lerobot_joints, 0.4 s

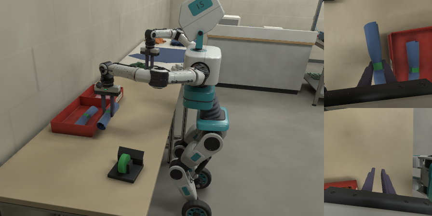R joints 116 50 -99 110 109 -94 -16, 413 -218 178, 0 0 -100, -97 25 0, 22. L joints 108 57 -109 82 100 -88 -66, 512 388 101, 0 0 -100, 100 0 0, 31. Torso joints 294. Base. Camera 41 1673 770, 13 -90 -42, -99 -16 5
{"right_j1.pos": 115.6, "right_j2.pos": 50.1, "right_j3.pos": -99.3, "right_j4.pos": 110.3, "right_j5.pos": 108.8, "right_j6.pos": -94.2, "right_j7.pos": -15.9, "right_grip.pos": 17, "left_j1.pos": 107.6, "left_j2.pos": 56.7, "left_j3.pos": -108.6, "left_j4.pos": 82.2, "left_j5.pos": 99.8, "left_j6.pos": -87.6, "left_j7.pos": -66.1, "left_grip.pos": 25, "t1.pos": 293.9, "forward.pos": 0.0, "left.pos": 0.0, "turn_left.pos": 0.0}

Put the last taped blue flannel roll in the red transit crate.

{"right_j1.pos": 115.5, "right_j2.pos": 50.2, "right_j3.pos": -99.3, "right_j4.pos": 110.3, "right_j5.pos": 108.8, "right_j6.pos": -94.1, "right_j7.pos": -16.0, "right_grip.pos": 17, "left_j1.pos": 107.5, "left_j2.pos": 48.3, "left_j3.pos": -107.9, "left_j4.pos": 75.0, "left_j5.pos": 102.1, "left_j6.pos": -88.5, "left_j7.pos": -65.1, "left_grip.pos": 21, "t1.pos": 294.3, "forward.pos": -0.1, "left.pos": 0.0, "turn_left.pos": 0.0}
